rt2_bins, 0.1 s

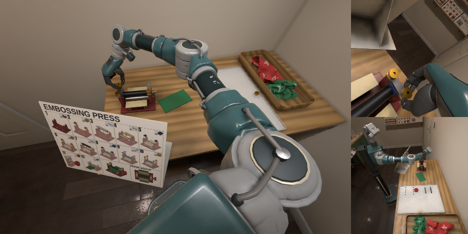R 675 -99 919, 0 0 -100, 7 100 0, 20, tips 14 26 124, 24 63 126, 6 60 125, -10 43 56, -22 41 51. Base. Head -36 58. Camera 111 -44 1385, 43 -31 -85, -59 -81 0

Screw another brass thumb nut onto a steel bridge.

0 129 130 128 128 128 128 192 128 128 128 128 129 128 128 129 128 128 128 128 128 128 128 128 128 128 128 128
